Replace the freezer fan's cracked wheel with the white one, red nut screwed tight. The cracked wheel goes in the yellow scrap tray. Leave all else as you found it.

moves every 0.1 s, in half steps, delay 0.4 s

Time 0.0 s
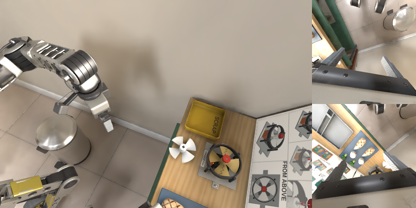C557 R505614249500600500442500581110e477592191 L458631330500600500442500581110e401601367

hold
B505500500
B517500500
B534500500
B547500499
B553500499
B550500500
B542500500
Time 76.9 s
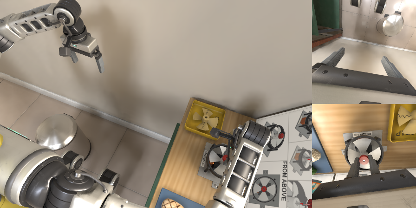C557 R566666307500600500543500590027e525619248 L437631384500600500409500541110e369601386

R500500500500614500500
R500500500500614500500
R500500500500614500500
R500500500500614500500
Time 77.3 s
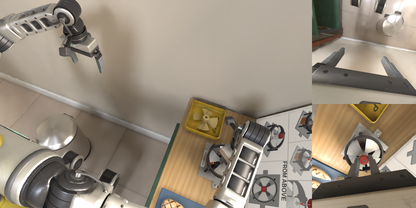C557 R566666307500600500596500528027e525619248 L437631384500600500409500541110e369601386

R500500500500614500500
R500500500500614500500
R500500500500616500500
R500500500500616500500
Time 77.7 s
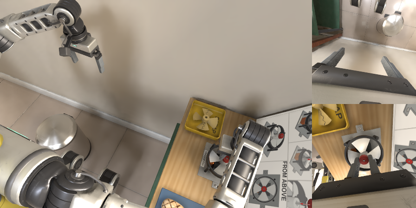C557 R566666307500600500585500447027e525619248 L437631384500600500409500541110e369601386

R500500500500614500500
R500500500500614500500
R500500500500614500500
R500500500500614500500
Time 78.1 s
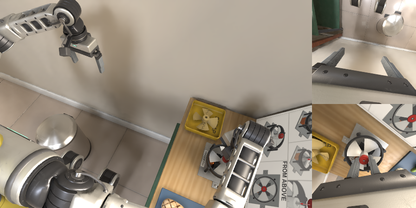C557 R566666307500600500517500402027e525619248 L437631384500600500409500541110e369601386

R500500500500614500500
R500500500500614500500
R500500500500614500500
R500500500500616500500
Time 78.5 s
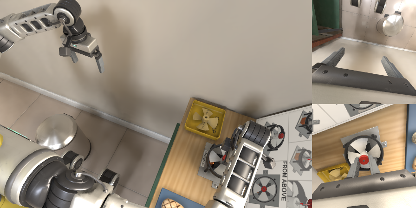C557 R566666307500600500439500421027e525619248 L437631384500600500409500541110e369601386

R500500500500608500510
R500500500500568500500
R500500500500520500500
R500500500500460500500
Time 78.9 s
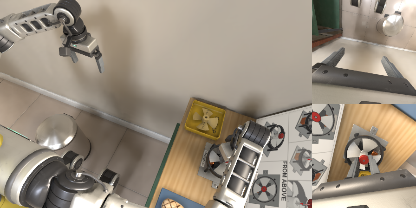C557 R566666307500600500400500493027e525619248 L437631384500600500409500541110e369601386

R500500500500412500500
R500500500500390500500
R500500500500386500500
R500500500500386500500
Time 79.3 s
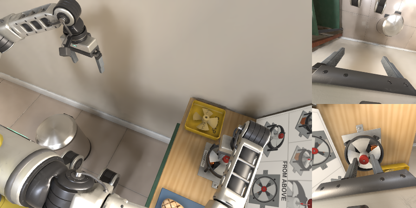C557 R566666307500600500404500529037e525619248 L437631384500600500409500541110e369601386

R500500500500386500500
R500500500500384500500
R500500500500384500500
R500500500500386500500
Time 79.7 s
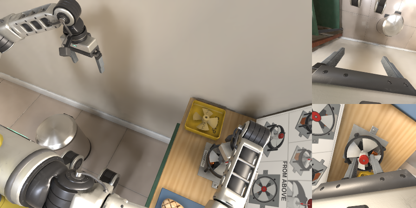C557 R566666307500600500418500443037e525619248 L437631384500600500409500541110e369601386

R500500500500386500500
R500500500500386500500
R500500500500386500500
R500500500500386500500
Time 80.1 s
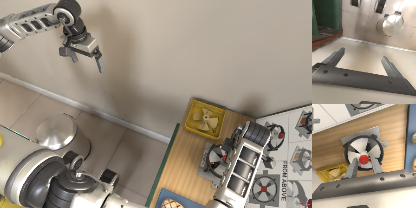C557 R566666307500600500477500403037e525619248 L437631384500600500409500541110e369601386

R500500500500386500500
R500500500500386500500
R501500501500394500463
R501498501500430500500
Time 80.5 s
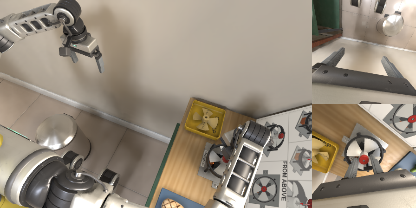C557 R566666307500600500557500418037e525619248 L437631384500600500409500541110e369601386

R500500500501478501500
R500500500501536501500
R500500500500582500500
R500500500500602500500
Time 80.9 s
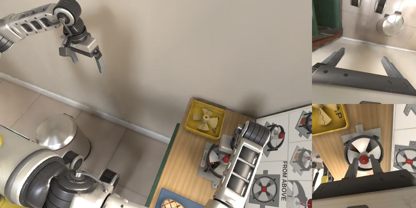C557 R566666307500600499598500482027e525619248 L437631384500600500409500541110e369601386

R500500500500604500500
R500500500500604500500
R500500500500604500500
R500500500500604500500
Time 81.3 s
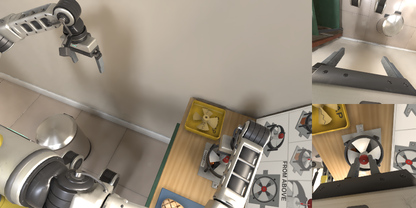C557 R566666307500600500587500450027e525619248 L437631384500600500409500541110e369601386

R500500500500604500500
R500500500500604500500e501494499
R500500500500604500500
R500500500500604500500
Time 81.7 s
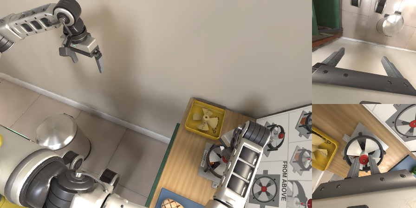C557 R566666307500600500529500404027e525619248 L437631384500600500409500541110e369601386

R500500500500600500500
R500500500500586500500
R500500500500570500500
R500500500500560500500
